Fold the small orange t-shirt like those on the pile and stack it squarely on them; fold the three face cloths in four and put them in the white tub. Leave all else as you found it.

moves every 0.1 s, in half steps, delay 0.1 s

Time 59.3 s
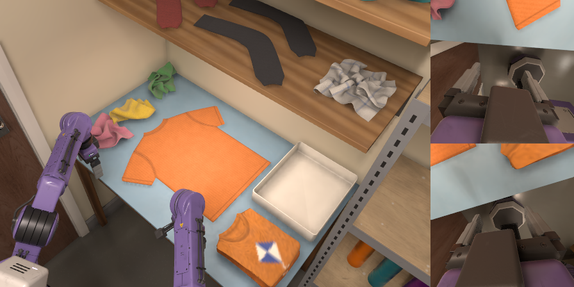C549 R491767378500600500569500427094e492728296 L402763444500600500569500427094e397711360

hold
R500496500 L500498500
R500490500e500490500 L500490500e500490500
R500480500e500480500 L500480500e500480500
R500468500e500466500 L500466500e500466500
R500456500e500456500 L500454500e500456500
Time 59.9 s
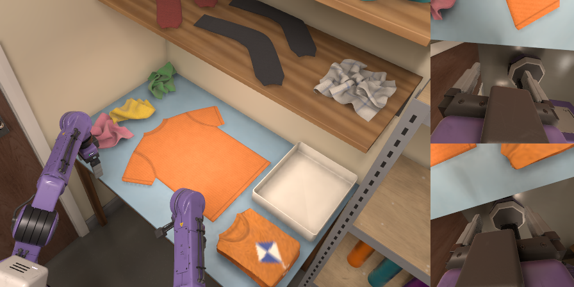C549 R491765378500600500569500427094e492726296 L402761444500600500569500427094e397708360

R500442500e498446499 L500444500e498448499
R500432500e496440501 L500432500e496442501
R500430500e496438501 L500432500e496440501
R500436500e497440501 L500436500e498440499
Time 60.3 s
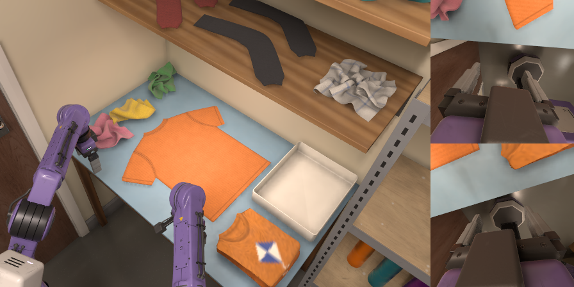C549 R491756378500600500569500427094e491717296 L402752444500600500569500427094e397700360

R500438500e498440499 L501438498e500440500
R500440500e500440500 L501440498e500440500
R500438500e500440500 L500438500e500440500
R499442497e503442499 L498442499e500440500
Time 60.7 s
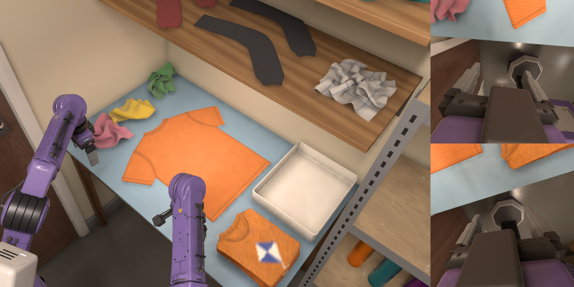C549 R491746378500600500569500427094e491708296 L402742444500600500569500427094e397690360

R498442499e500442500 L498440499e500442500
R500444500e501442498 L500444500e500444500
R500442500e500442500 L500442500e500442500
R500442500e500442500 L500444500e500442500
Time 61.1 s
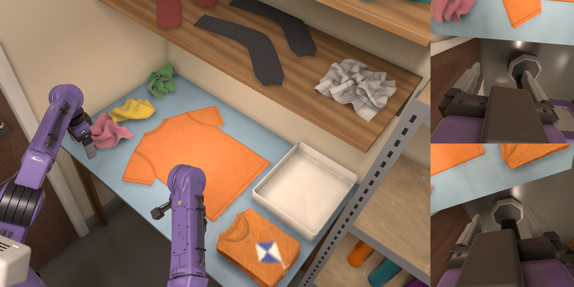C549 R491737378500600500569500427094e491699296 L402733444500600500569500427094e397681360

R500442500e500442500 L500442500e500442500
R500444500e502442501 L500444500e500442500
R500444500e503442499 L500442500e500442500
R500440500e500440500 L500440500e500442500
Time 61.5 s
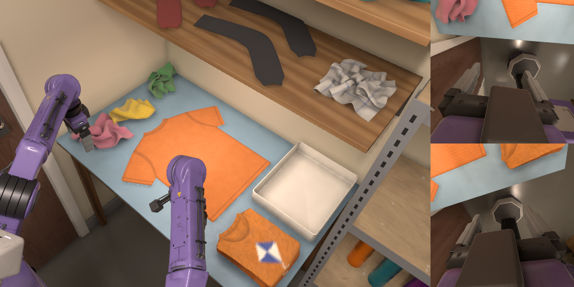C549 R491728378500600500569500427094e491690296 L402724444500600500569500427094e397672360

R501440498e500440500 L501440498e500442500
R501442498e500442500 L501442498e500442500
R500442500e500444500 L500442500e500444500
R500444500e500444500 L500444500e500444500
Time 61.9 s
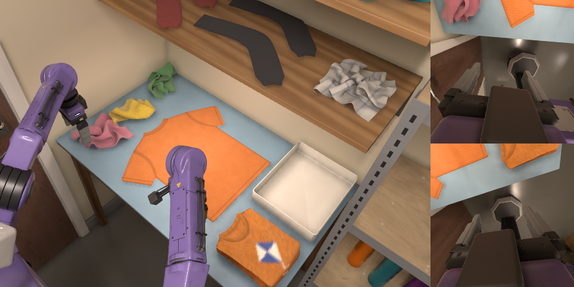C549 R491719378500600500569500427094e491680296 L402715444500600500569500427094e397663360

R500444500e500444500 L500444500e500444500
R500444500e500444500 L500444500e500444500
R500446500e503444499 L500446500e503444499
R500452500e505446497 L500454500e504444499
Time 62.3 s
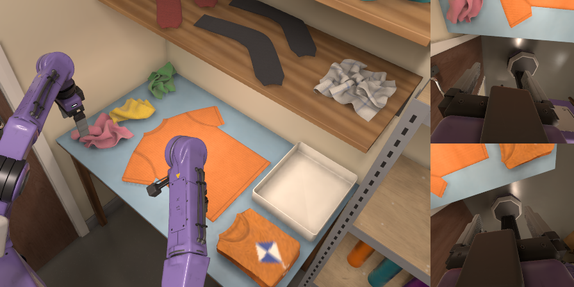C549 R491710378500600500569500427094e491672296 L402706444500600500569500427094e397654360

R500464500e507454498 L500464500e504454499
R500478500e505470497 L500476500e503468499
hold
R500494500
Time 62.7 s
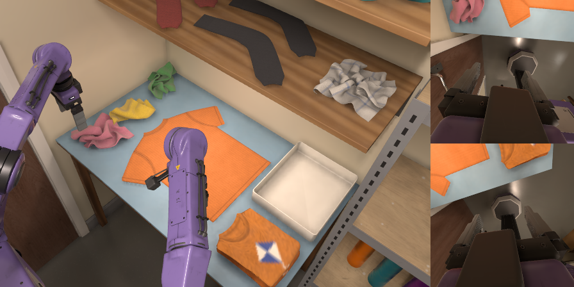C549 R491705378500600500569500427094e492666296 L402701444500600500569500427094e397648360

hold
hold
L498502499
L492512497495500503500
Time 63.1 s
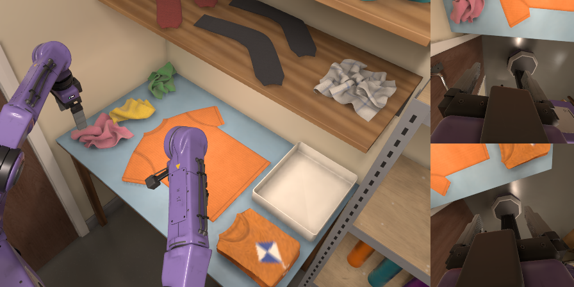C549 R491704378500600500569500427094e492666296 L402700444500600500569500427094e397648360

L484534492488500504500e490498516
L471562486478502509500e480498529
L457590477468504513500e468496544
L446616465458508518500e459498558
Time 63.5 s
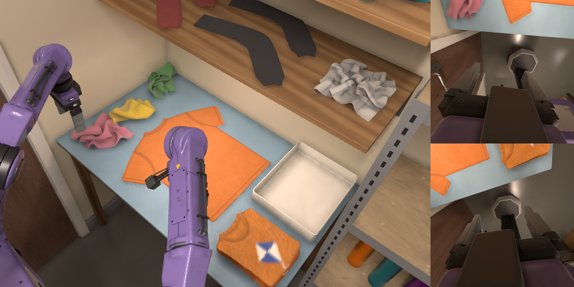C549 R491704378500600500569500427094e492666296 L399706442497600493568497427094e395648364

L439636448451514521500e451502572
L436648432444524523500e440508583
L436654415440532522500e430514590
L439652399438544521500e419524597
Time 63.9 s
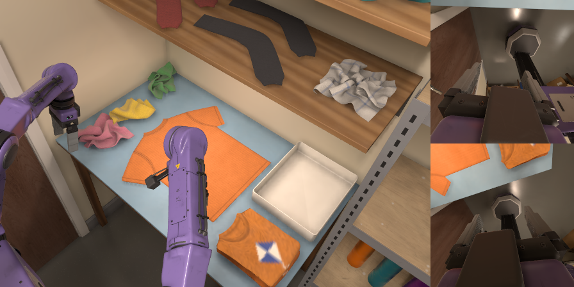C549 R491704378500600500569500427094e492666296 L390728434485593467563484424094e386649376

L446646389440556516500e411534601
L456636386444568509500e403544600
L471624391452576499500e397556599
L487610399461584489500e393568593
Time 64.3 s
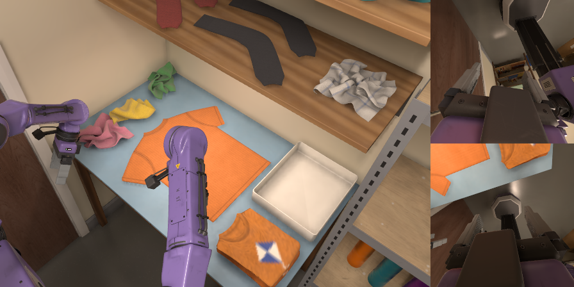C549 R491704378500600500569500427094e492666296 L381751417464577447542462417094e372655391

L507598410472588476500e392578584
L528586423485588463500e391586573
L550572439495584452500e393592561
L568556453505576442500e397598550
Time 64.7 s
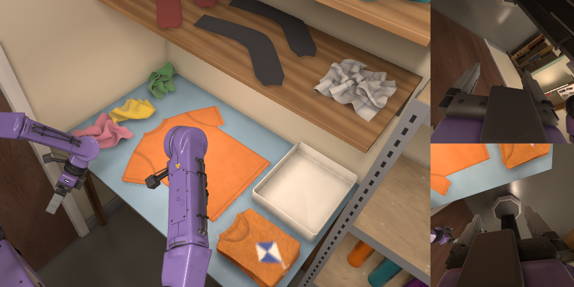C549 R491704378500600500569500427094e492666296 L382767403450574456496447416094e355667404

L585540465513568437500e403600539
L594522477520558435500e410598529
L597506486524548434500e420594519
L595492494527538437500e431586511
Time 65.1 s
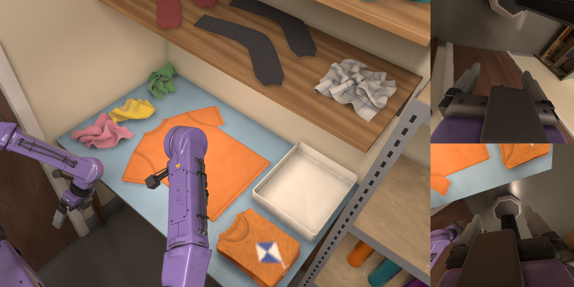C549 R491704378500600500569500427094e492666296 L395773398464591478449461423094e341682409

L587482499525528443500e439576505
L573476503523520451500e454566499
L558476505519514462500e460550499
L539480504513508473500
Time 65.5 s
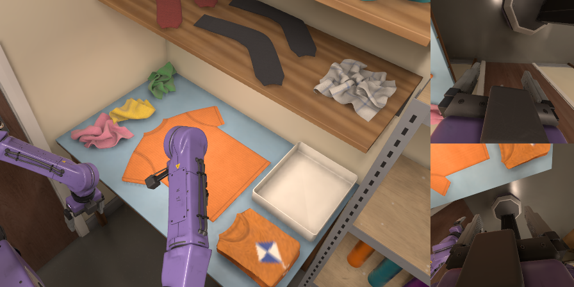C549 R491704378500600500569500427094e492666296 L408770398490599495430489429094e333693410

L522488503508504484500
L512494502505502491500
hold
hold
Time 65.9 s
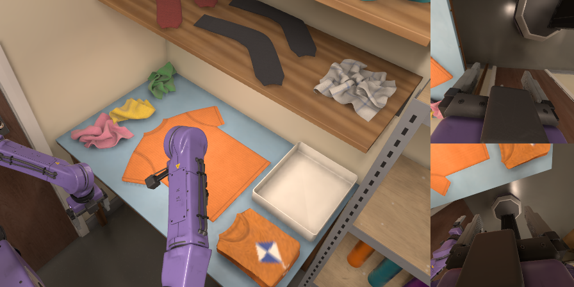C549 R491704378500600500569500427094e492666296 L412768398500600500427500431094e331695409

hold
hold
R500502500
R504508499499500497500
R511524499498500493500
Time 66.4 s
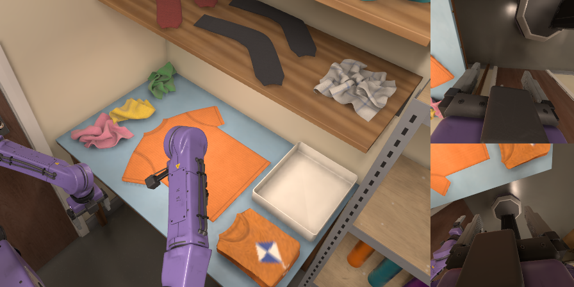C549 R491704378500600500569500427094e492666296 L412768398500600500427500431094e331695409

R521542501497500489500
R528564503497500482500
R537586504497498478500
R541606503499496472500
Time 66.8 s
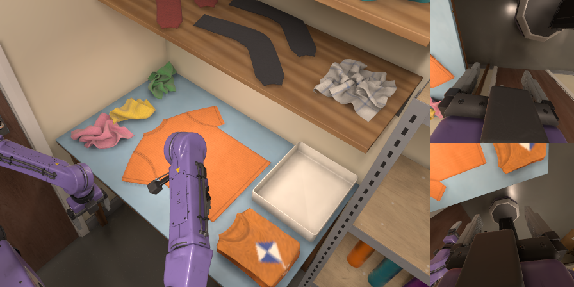C549 R495713379508600498568493427094e494668296 L412768398500600500427500431094e331695409

R543624504500492468500
R540640505503488465500e538544500
R535650508510480463500
R527654515517470461500
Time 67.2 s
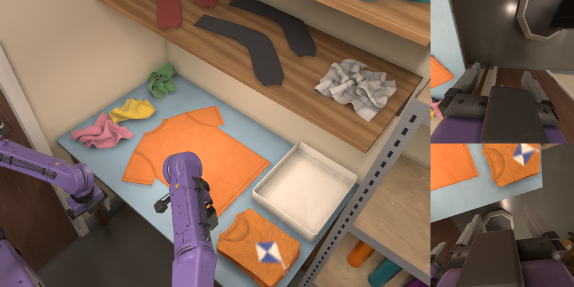C549 R502734380526596500570481431094e499674296 L412768398500600500427500431094e331695409

R514644528528458461500
R497620546537444464500
R478586564547434467500e527530488
R458550583556424472500e520518485
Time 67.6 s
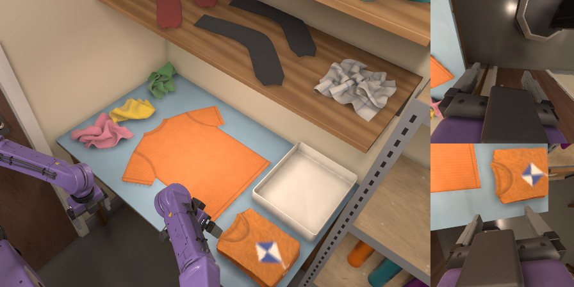C549 R503754386542587525581476447094e505681295 L412768398500600500427500431094e331695409

R437514595561418476500e514506484
R413484595565412484500e513502481
R389460587563408494500e511498479
R369446570560406503500e512496477
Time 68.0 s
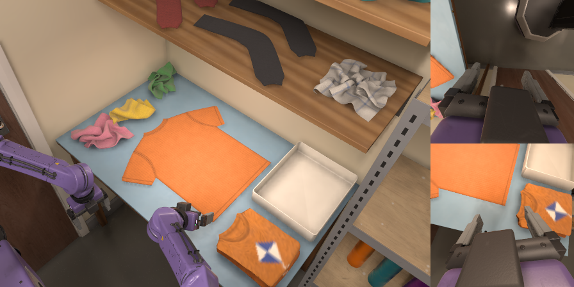C549 R492754400529567568596479480094e506681293 L412768398500600500427500431094e331696409

R354440546552406513500e513496475
R348442514539408522500e515500473
R349454483523410527500e516502472
R360472451506412527500e518504470
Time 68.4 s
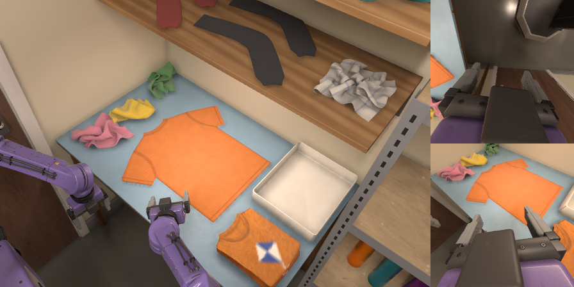C549 R469746405485549586596488523094e508681290 L412768398500600500427500431094e331695409

R380494424489416521500e518506472
R407516401474424515500e518508472
R438540382460432501500e515506473
R473560373449442489500e513506473
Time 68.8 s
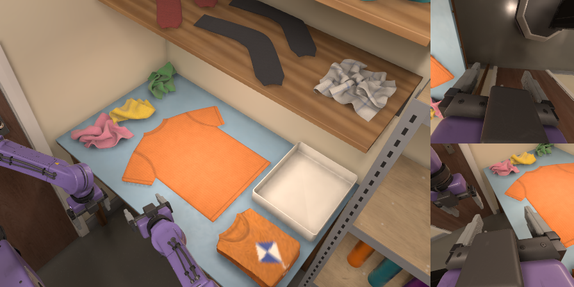C549 R452746392447552567579501562094e511681285 L412768398500600500427500431094e331695410

R507570372442452477500e513504475
R540576374440464465500e510504478
R568574384441476457500e509504480
R591570393445486450500e508504482
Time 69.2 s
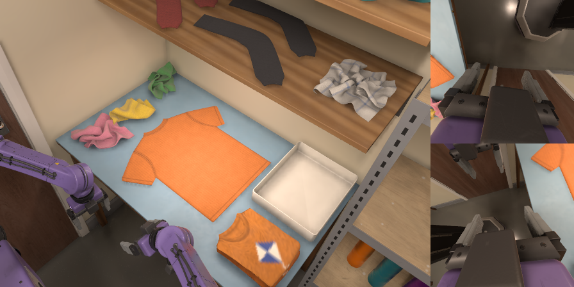C549 R455758372445576534564512576094e513682281 L412768398500600500427500431094e331696409

R605560407449494445500e508502484
R613548420456500443500e505500485
R615536433462504443500e504500489
R613524445470508446500e504500489
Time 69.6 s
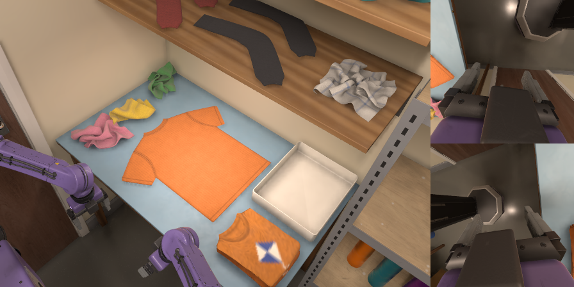C549 R471767358468594512566513574094e514683278 L412768398500600500427500431094e331696409

R603514457477508450500e503498491
R589506467483510456500e501498492
R573502476489508465500e500498494
R556498483492508474500e499498496
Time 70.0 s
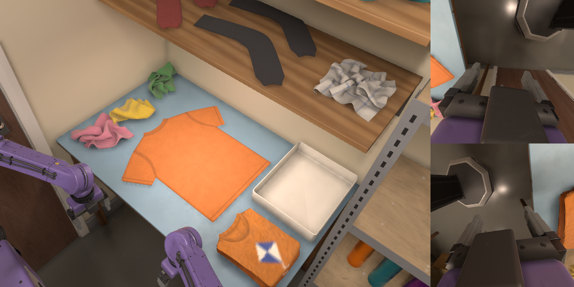C549 R486769352492600502571504570094e514683277 L412769398500600500427500431094e331696409

R537498489495504484500e501500498
R521498494497502491500
hold
hold
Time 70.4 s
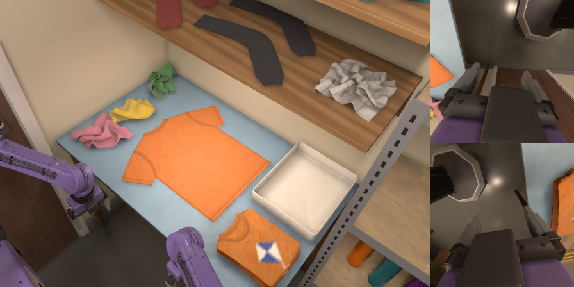C549 R490769351499600500572500569094e515683276 L412768398500600500427500431094e331695409

hold
hold
Le506478496
Le512450489
Le516424482
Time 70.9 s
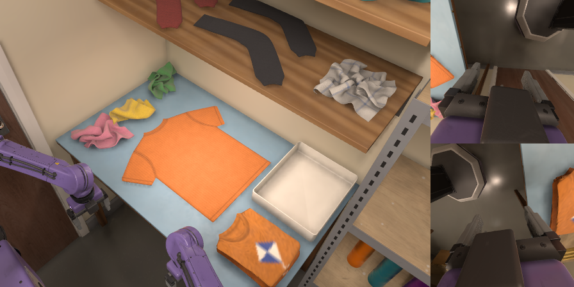C549 R491768351500600500572500569094e515683276 L412769398500600500427500431094e332693409

Le525408475
Le532400468
Le541398461
Le541404459
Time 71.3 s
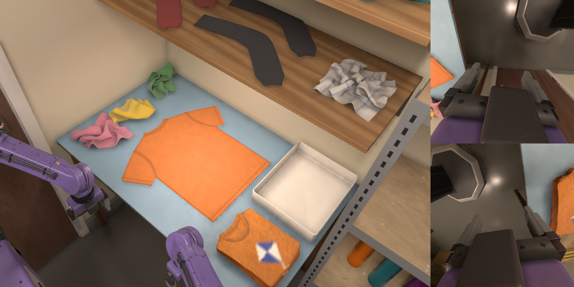C549 R491768351500600500572500569094e515683276 L412769398500600500427500431094e337678405

Le532432467
hold
hold
hold
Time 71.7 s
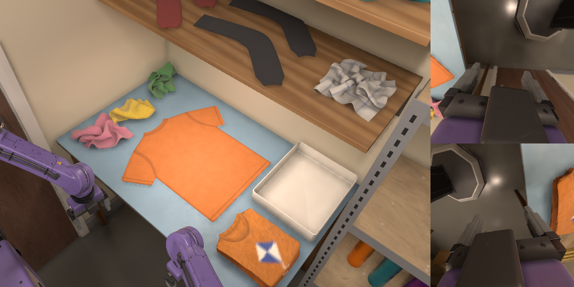C549 R491769351500600500572500569094e515683276 L412768398500600500427500431094e341670401

hold
hold
hold
B502500505
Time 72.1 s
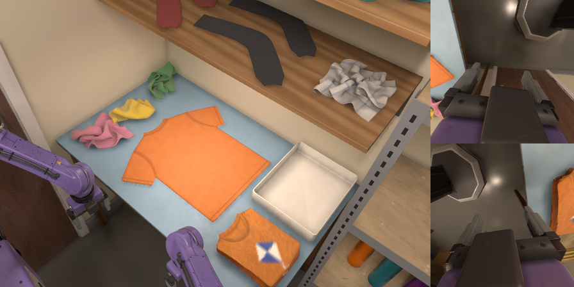C549 R491768351500600500572500569094e515683276 L412768398500600500428500431094e341670401

B506500517
B511500532
L499502502 B516501545
R498500506 L497502503 B521501556
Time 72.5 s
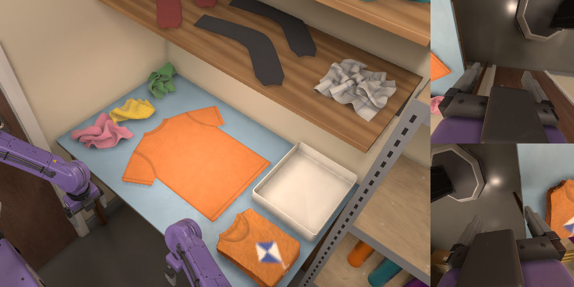C549 R488768361500600500566500575094e518683289 L406768402500600500433500425094e335669399

B524501565
R499500504 B526502571
B527502575
B528502575
